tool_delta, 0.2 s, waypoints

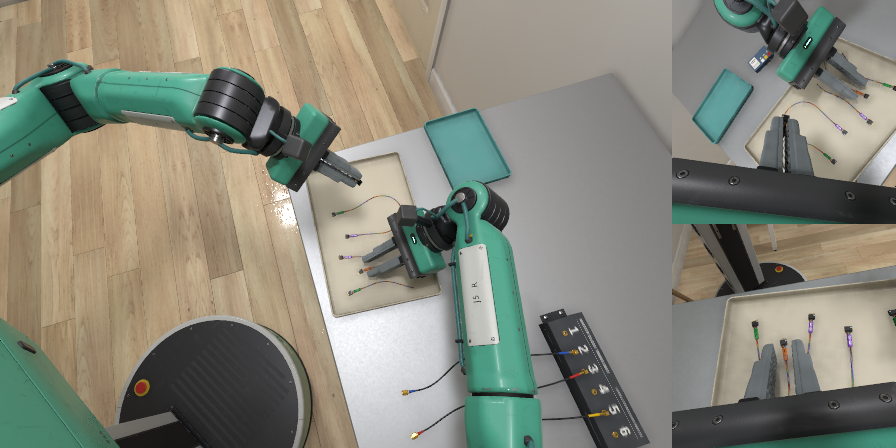R 24 659 169, -73 64 -22, -29 0 96, 17. L -10 523 277, 70 70 -12, -61 51 -61, 4. Camera 685, -6 93 35, 100 6 0

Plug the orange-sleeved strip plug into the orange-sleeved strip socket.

R496501507500500500500 L500500500500500500496
